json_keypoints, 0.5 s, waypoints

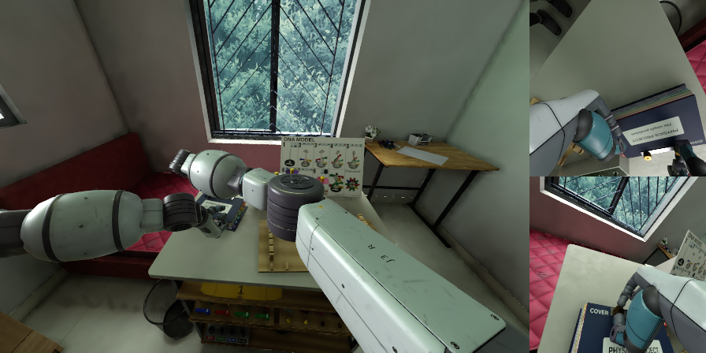R 909 234 54, 0 0 -100, 81 -59 0, 4, tips 23 41 133, 26 77 135, 9 54 83. L 764 168 76, 94 -25 -25, 30 19 94, 0, tips 22 -43 153, 24 -74 156, 9 -54 93. Base. Head 0 32. Camera 241 2 572, 85 0 -53, 0 -100 0
{"right": {"points": [908.4, 233.7, 173.6, 898.9, 241.4, 53.6, 918.6, 227.0, 53.6], "thumb": [23.1, 40.7, 132.9], "index": [26.4, 76.7, 135.3], "middle": [8.7, 54.1, 83.5]}, "left": {"points": [651.2, 197.5, 106.3, 766.7, 169.7, 86.0, 760.5, 165.8, 66.8], "thumb": [21.7, -43.1, 153.3], "index": [23.7, -73.7, 155.7], "middle": [8.5, -54.3, 92.9]}, "base": [0.0, 0.0, 0.000], "head": [-0.002, 0.559]}

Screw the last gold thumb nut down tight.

{"right": {"points": [915.1, 232.8, 172.1, 901.4, 229.1, 52.1, 928.0, 235.5, 52.0], "thumb": [23.8, 39.3, 131.9], "index": [26.4, 78.7, 134.3], "middle": [8.8, 54.2, 83.7]}, "left": {"points": [651.5, 198.0, 99.1, 767.8, 170.6, 81.6, 759.4, 165.5, 55.6], "index": [22.8, -87.7, 156.7], "middle": [8.2, -54.4, 93.3]}, "base": [0.4, -0.1, 0.000], "head": [-0.002, 0.562]}
